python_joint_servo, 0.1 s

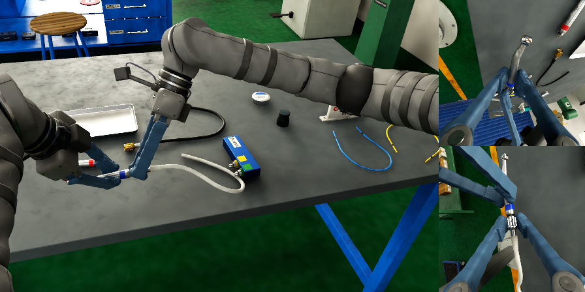R joints 65 27 -55 77 118 -97 27, 625 -51 100, 2 58 -81, 70 -59 -41, 16. L joints 75 17 -68 60 -112 94 -122, 655 -5 101, -4 -55 -84, 75 -57 34, 13. Camera 206 290 588, 44 -64 -63, -80 -60 4
right.servo_j([1.134, 0.467, -0.967, 1.350, 2.062, -1.698, 0.467])
right.gripper.move(0.016)
left.servo_j([1.313, 0.291, -1.186, 1.050, -1.955, 1.639, -2.134])
left.gripper.move(0.013)

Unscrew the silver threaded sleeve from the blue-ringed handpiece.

right.servo_j([1.149, 0.507, -1.104, 1.736, 1.527, -1.680, 0.645])
right.gripper.move(0.000)
left.servo_j([1.312, 0.295, -1.185, 1.062, -1.962, 1.632, -2.119])
left.gripper.move(0.000)
